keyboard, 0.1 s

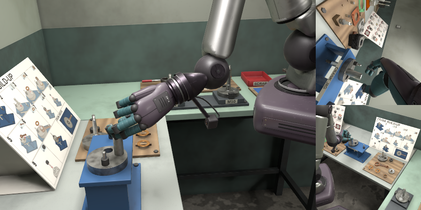R -98 292 570, -84 43 32, -36 0 -93, 32, tips 15 23 124, 23 70 125, 6 70 125, -10 40 66, -21 39 60. Base. Camera 491, -1 40 92, 100 4 0

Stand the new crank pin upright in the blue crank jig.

> r6 k1 q1 l4
